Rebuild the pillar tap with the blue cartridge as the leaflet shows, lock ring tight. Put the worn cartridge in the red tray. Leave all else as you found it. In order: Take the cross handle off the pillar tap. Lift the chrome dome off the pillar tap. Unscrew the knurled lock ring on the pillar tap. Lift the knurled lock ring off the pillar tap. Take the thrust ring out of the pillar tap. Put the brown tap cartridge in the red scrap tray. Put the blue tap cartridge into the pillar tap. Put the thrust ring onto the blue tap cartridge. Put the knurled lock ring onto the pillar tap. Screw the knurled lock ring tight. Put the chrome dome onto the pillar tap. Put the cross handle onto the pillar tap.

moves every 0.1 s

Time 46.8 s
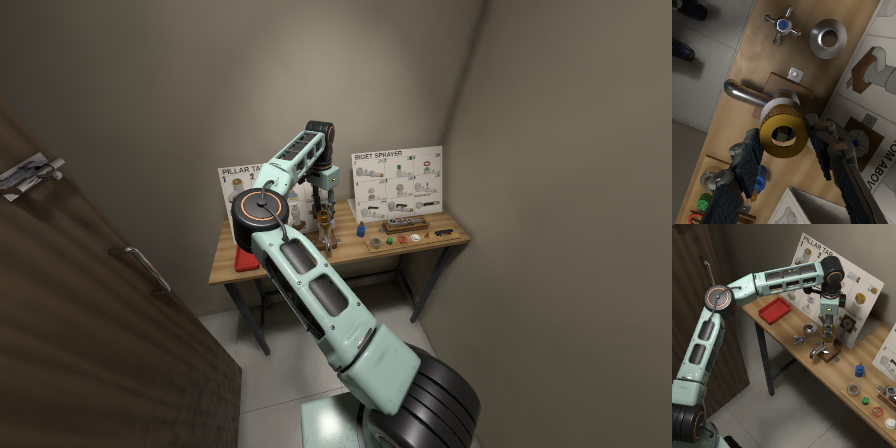C542 R490624410501600500421500562047e468562324

R506469504500509500500
R509484507499513500500
R511497509500517500500
R512506509500518500500
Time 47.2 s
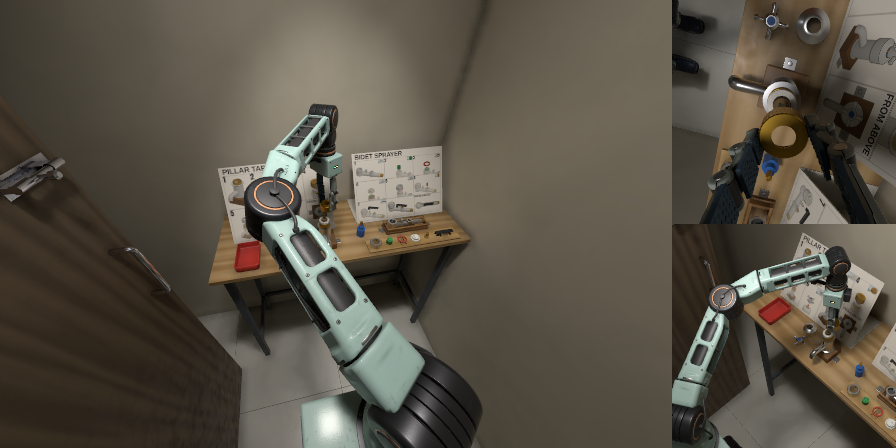C542 R494616412501600500435501576047e473560328

R512507509500518500500e507510509
R512507509501518500500
R512508510501517500500
R512507509500517500500
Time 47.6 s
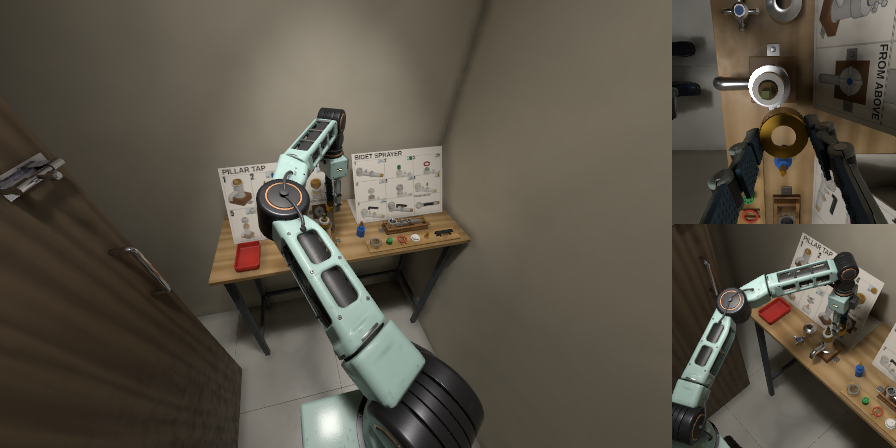C542 R499619417501600500457500590047e477563332

R512507509500518500500
R512508510500518501500
R512509509501517500500
R512510509501518500500
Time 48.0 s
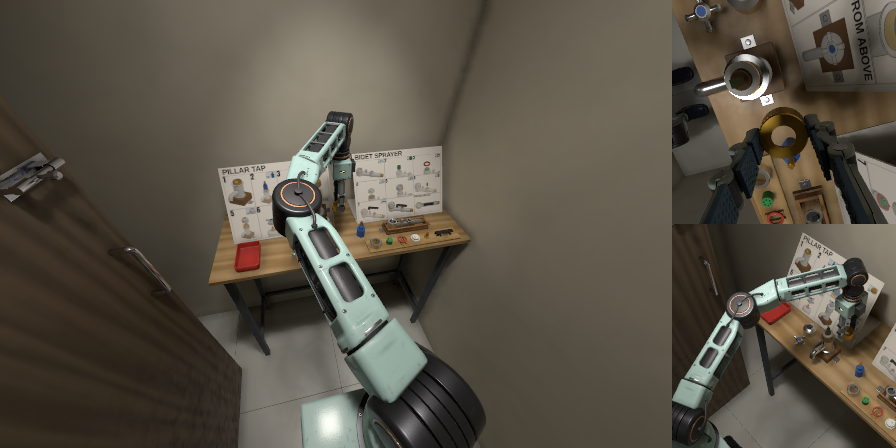C542 R505623421501600500483500599047e482566336

R511512509500518500500
R512516509500518500500
R512520509500517500500
R511528509500516500500
